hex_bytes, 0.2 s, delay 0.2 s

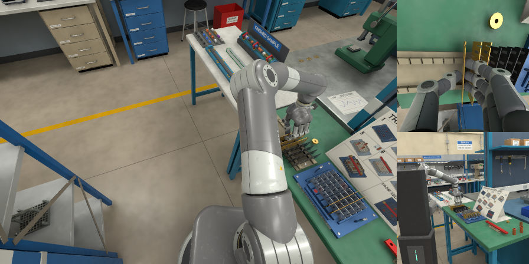R 467 764 542, 5 99 -15, 35 -15 -92, 4, tips 0 -14 175, 30 12 178, 0 13 177, -30 13 178. Base. Camera 815, 0 81 58, 100 0 0

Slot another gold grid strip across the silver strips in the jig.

800800800800800800FFF8008327FE8007CA7FF8007C37FB8007D1800800800800
